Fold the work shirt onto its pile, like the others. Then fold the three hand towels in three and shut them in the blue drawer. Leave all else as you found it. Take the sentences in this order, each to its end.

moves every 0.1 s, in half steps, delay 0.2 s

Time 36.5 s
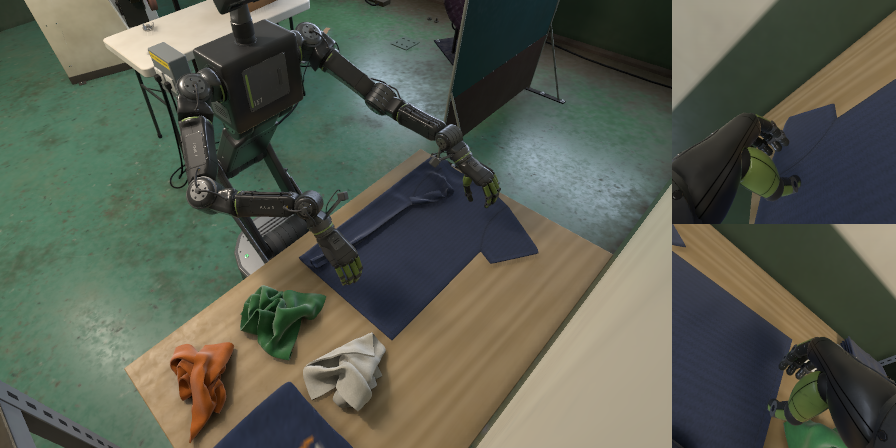C549 R495738417507600493568490427044t515517625i521576625m504577626r487577621l472579609e399697454 L599740479520596478435530570045t515483625i521423626m504424626r487423622l473421609e527699567

B518501499
B527501499
B535501499
B542501499
B547502498
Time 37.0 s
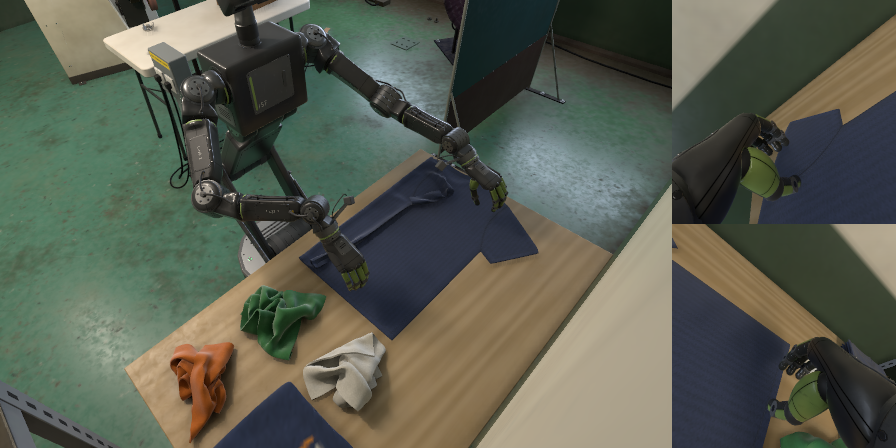C549 R501738411507599493567490427044t515517625i521576625m504577626r487577621l472579609e404697450 L605739473520595478435530570045t515483625i521423626m504424626r487423622l473421609e532699561

B550502498
B550501498
B549501499
B547502499
B543502498
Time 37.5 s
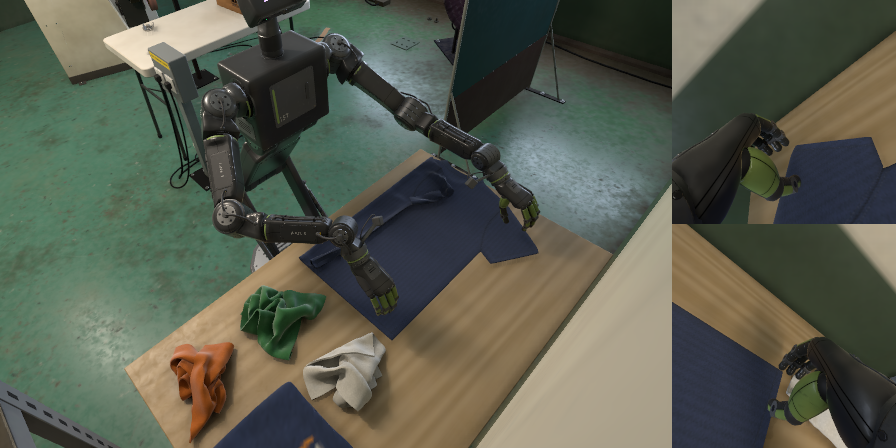C549 R518738392507600493567490426044t515517625i521576625m504577626r487577621l472579609e420697432 L623740453519596478436529571045t515483625i521423626m504424626r487423622l473421609e549699543

B537501498
B529501499
B520500500
B511500500
hold
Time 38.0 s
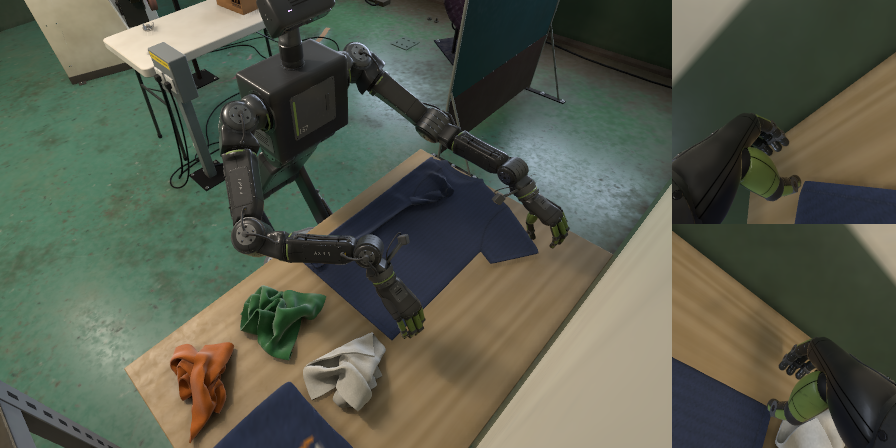C549 R532739377507600493567490426044t515517625i521576625m504577626r487577621l472579609e435697417 L637740437519596478436529571045t515483625i521423626m504424626r487423622l473421609e565699528

hold
hold
hold
hold
hold
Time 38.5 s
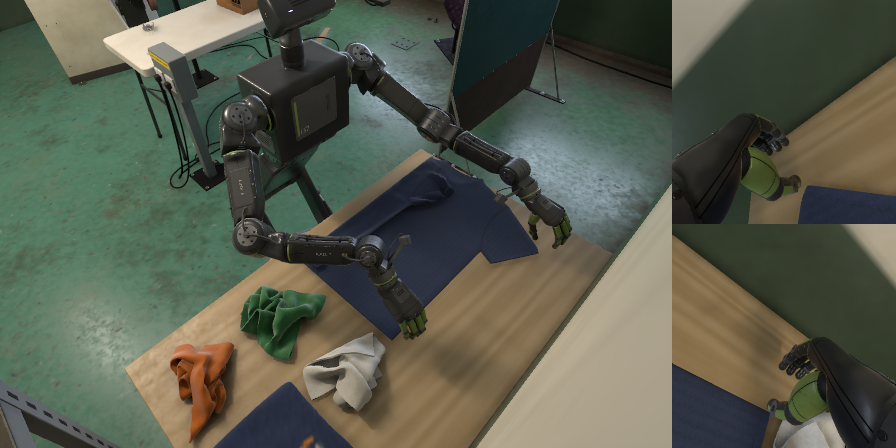C549 R532738377507599493567490426044t515517625i521576625m504577626r487577621l472579609e436697415 L638739437520595478436530571045t515483625i521423626m504424626r487423622l473421609e567699526

hold
hold
L497496503
hold
R492506506501500501500t500498500i500502500m500502500r500502500l501502500 L493504507504500504500t500502500i500498500m500498500r500498500l500498500
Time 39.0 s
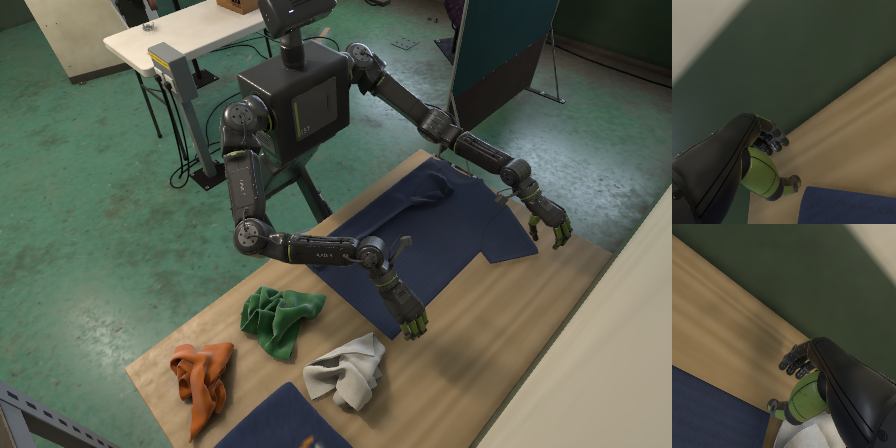C549 R532738376507600493567490426044t515517625i521576625m504577626r487577621l472579609e437697415 L638740437520596478436530571045t515483625i521423626m504424626r487423622l473421609e567699526

R475522515504498504500 L484518518510500510500
R463532523506498505500 L478528526516498515500
R460536525506498505500 L477530528518498516500
R461536524506500505500 L475528526518498516500
R461536524507500507500 L477530525518500516500
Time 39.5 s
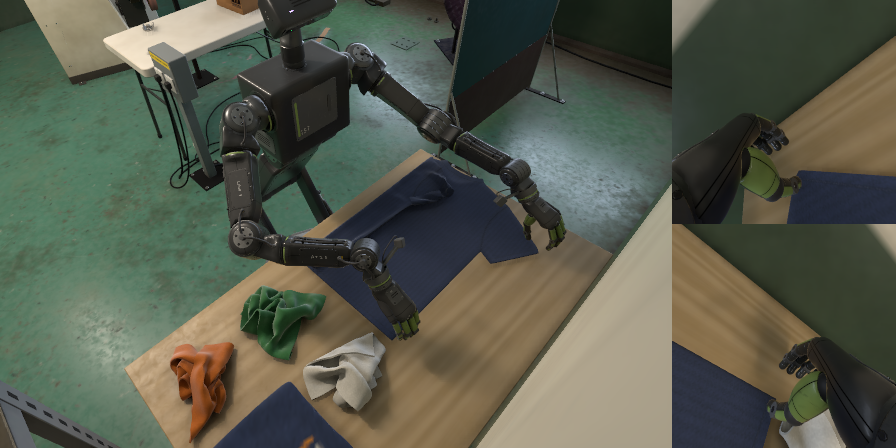C549 R527744380504600496568494426048t515516624i521578625m504579626r487579621l473581609e433699415 L635745441512598486433518572048t515485625i521422626m504422626r487422622l473419609e567699526

R470528518 L482524522513500512500
R486512509503498503500 L490510510507500507500
L496500504
R499496501500500500500
hold
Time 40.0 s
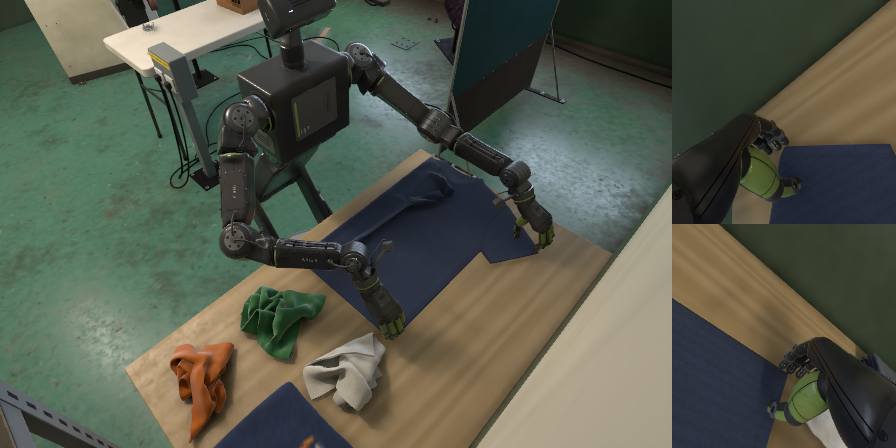C549 R520751384500600500568500427048t515516624i521578625m504579626r487579621l473581609e427701416 L630751445502600498432503573048t515485625i521421626m504422626r487422622l473419609e566699525

hold
R500506503 L500506506
R500514503 L502514510
R499518504 L502518510
R500516503 L503516511
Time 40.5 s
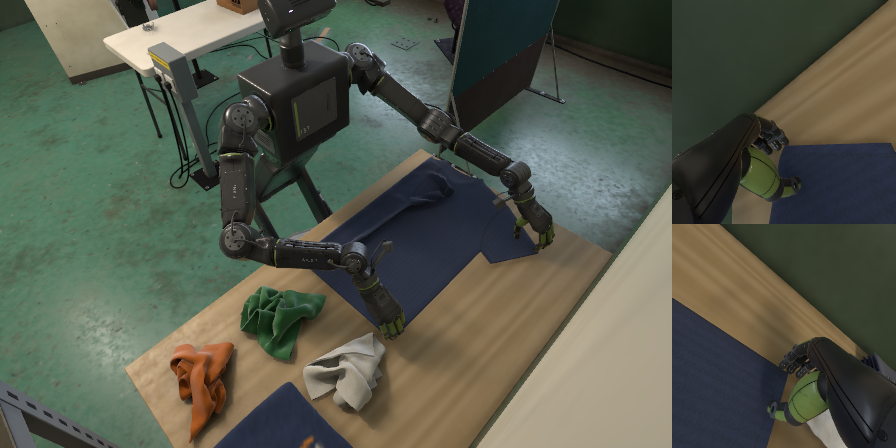C549 R520752384500600500568500427048t515516624i521578625m504579626r487579621l473581609e427702416 L631752446501600498432503573048t515485625i521421626m504422626r487422622l473419609e566698525

R500510503 L499508507
L499500504
hold
hold
hold
R499500501 L497500503
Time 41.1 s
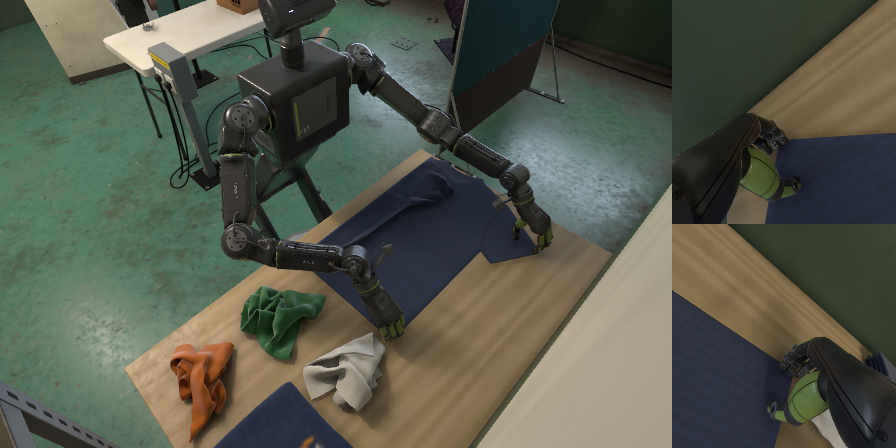C549 R520755385500600500568500427048t515516624i521578625m504579626r487579621l473581609e427703417 L632755447501600498432503573048t515485625i521421626m504422626r487422622l473419609e566699525

R499502501 L497504503
R499504501 L497504503
R499504501 L499504501
R497506503 L497504503
L497504503
R499506501 L497506503
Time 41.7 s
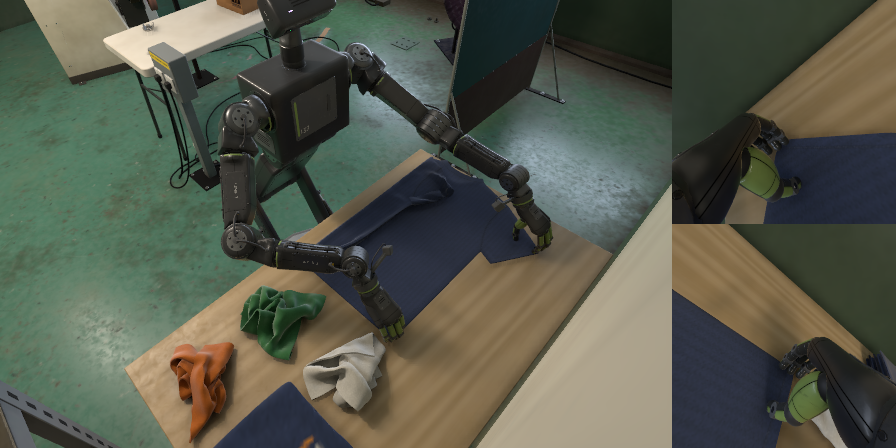C549 R520756384500600500568500427048t515515624i521578625m504579625r487579621l473581609e427703417 L632756447502600498432503574049t515485625i521421626m504422626r487422622l473419609e566699524

hold
hold
R497506503t500505500i500495500m500495500r500495500l500495500 Lt501494500i500506500m500506500r500505500l500505500
R496506504 L496506504
R493506507t500506500i500495500m500495500l500495500 L493506507i500506500m500506500r500505500l500505500
R493506507i500495500m500495500r500495500l500495500 L495508509t501494500i500506500m500506500r500505500l500505500
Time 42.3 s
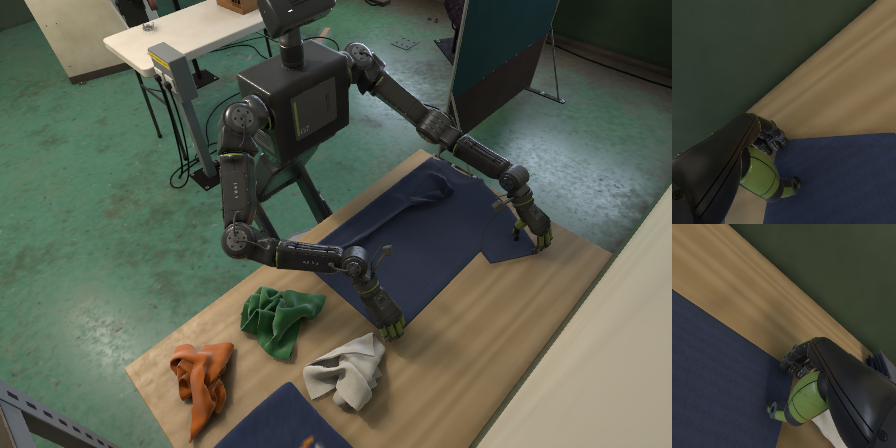C549 R520756384500600500568499427045t515516624i521576625m504576625r487576621l473578609e427704417 L631756447501600498432503574045t514484625i521424626m504425626r487424622l473422609e566699524

R493506507t500505500i500495500m500495500l500495500 L495508509t501495500i500506500m500506500r500505500l500505500
R492506506t501504500i500495500m500495500r500496500l500495500 L493506510t500495500i500507500m500506500r500505500l500505500
R492506506t501504500i500494500m500496500r500496500l500495500 L492508509t500495500i500507500m500506500r500506500l500505500
R493506507t500504500i500494500m500496500r500496500l500495500 L493508507t500495500i500507500m500506500r500506500l500505500
R493506507t500504500i500494500m500496500r500496500l500495500 L493508510t501495500i500507500m500506500r500506500l500505500
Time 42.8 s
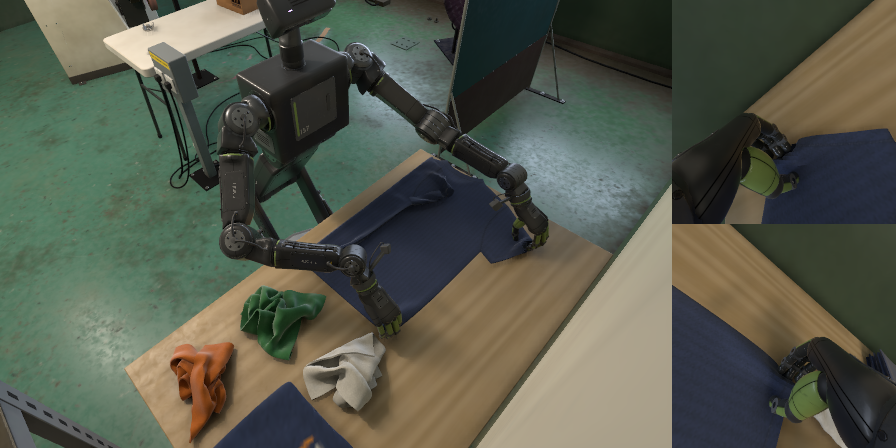C549 R519756386500600500568500427031t515523624i521569626m504569625r487570621l473571609e426704418 L630756448502600498432503574029t515477625i521434626m504434626r487432622l472430609e566701526

R493506507t500504500i500494500m500496500r500496500l500495500 L493508510t501494500i500507500m500506500r500506500l500505500
R492506506t501504500i500494500m500496500r500496500l500495500 L493508510t501494500i500507500m500506500r500506500l500505500
R490506507t501504500i500494499m500496500r500496500l500495500 L493506510t501495500i500507499m500506499r500506500l500505500
R490506507t500504500i500494499m500496500r500496500l500495500 L493508510t500494500i500508499m500506499r500506500l500505500
R493506507t500503500i500494499m500496500r500496500l500495500 L493508507t500494500i500507499m500506500r500506500l500505500
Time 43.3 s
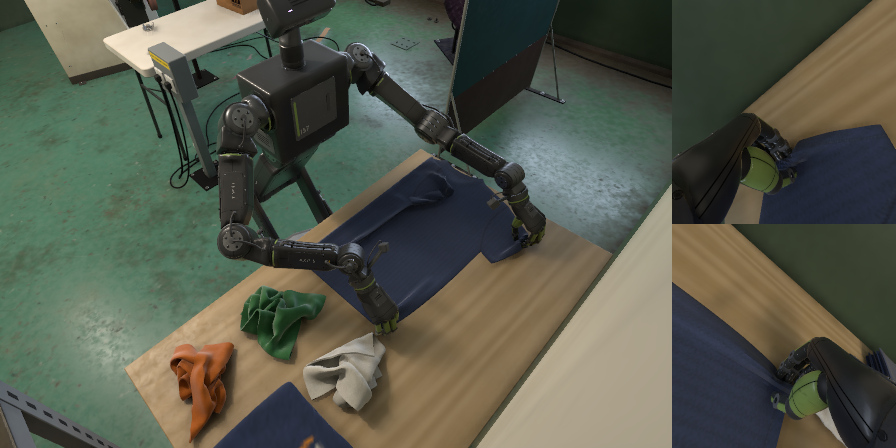C549 R518756387501600500568500427017t515529624i521560626m504563625r487564621l472563609e425704418 L629756450502600497432503573012t515470625i521444626m504443626r487441622l472437609e566703529

R493506507t500503500i500496500m500496500r500496500l500495500 L492508509t500494500i500506499m500505500r500506500l500505500
R493506507t500503500i500496500m500496500r500496500l500495500 L493508510t501494500m500505500r500506500l500505500
R492506506i500496500m500496500r500496500l500495500 L495508509t501493500m500505500r500506500l501506500
R492508506t500503501i500495500m500496501r500495500l500495500 L495508509t501496499m500502499l501507500
Rt500503500i500494499m500495500r500495500l500495500 Lt502483494i499511496m500506497
